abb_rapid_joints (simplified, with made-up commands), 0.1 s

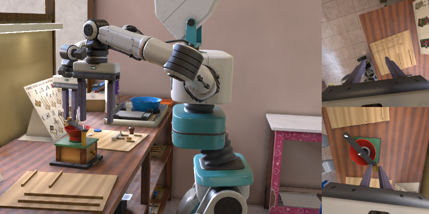R joints 115 14 -122 71 -58 77 154, 545 -101 169, 0 0 -100, 95 -31 0, 23. L joints 148 70 -126 110 -67 102 112, 370 370 273, 0 0 -100, 97 -24 0, 75. Torso joints 320. Base. Camera 170 1712 573, 1 -98 -19, -100 -1 3
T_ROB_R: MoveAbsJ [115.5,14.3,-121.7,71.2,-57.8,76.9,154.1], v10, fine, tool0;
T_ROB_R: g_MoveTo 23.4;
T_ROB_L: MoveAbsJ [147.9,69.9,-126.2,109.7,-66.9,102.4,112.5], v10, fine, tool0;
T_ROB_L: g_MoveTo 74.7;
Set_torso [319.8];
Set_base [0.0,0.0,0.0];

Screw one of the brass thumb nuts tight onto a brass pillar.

T_ROB_R: MoveAbsJ [115.8,14.1,-122.3,71.3,-57.3,76.5,159.4], v30, fine, tool0;
T_ROB_R: g_MoveTo 34.4;
Set_base [-0.2,-0.1,0.0];
